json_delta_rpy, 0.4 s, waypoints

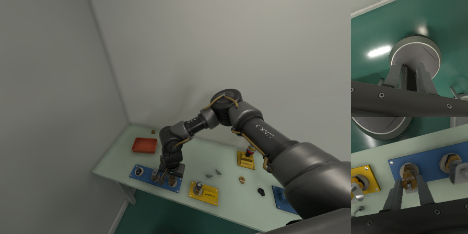R 418 -62 74, -1 1 -100, 48 88 0, 27. L 190 260 18, 0 0 -100, 50 -87 0, 30. Base. Camera 132 -17 748, 73 -15 -67, -21 -98 0

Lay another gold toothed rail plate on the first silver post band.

{"right": {"position": {"x": 0.0, "y": 0.0, "z": 0.4}, "grip": 0.39}, "left": {"position": {"x": 0.0, "y": 0.1, "z": 0.2}}}
